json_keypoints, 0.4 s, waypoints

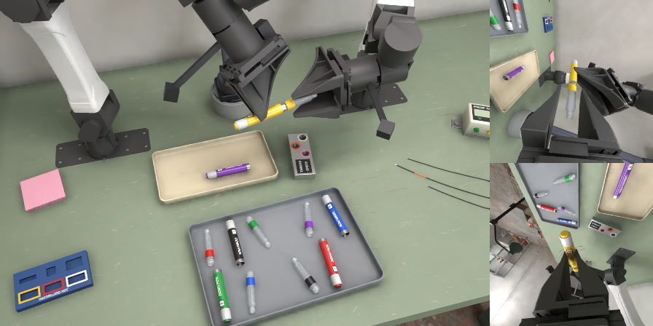R 243 -5 209, 35 48 -81, -87 -15 -46, 14. L 240 67 206, -5 -99 -12, -13 -11 98, 36. Camera 731 -139 714, -61 14 -78, 24 97 -1
{"right": {"points": [201.9, -62.7, 305.5, 258.4, -2.4, 216.7, 228.3, -7.7, 200.7]}, "left": {"points": [245.9, 185.8, 220.6, 236.2, 63.7, 233.6, 243.5, 70.0, 178.9]}}

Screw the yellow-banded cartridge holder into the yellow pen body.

{"right": {"points": [200.4, -101.1, 284.1, 246.0, -44.4, 188.0, 223.8, -47.9, 178.5]}, "left": {"points": [242.8, 223.5, 214.5, 245.1, 101.7, 232.8, 245.2, 106.1, 177.5]}}
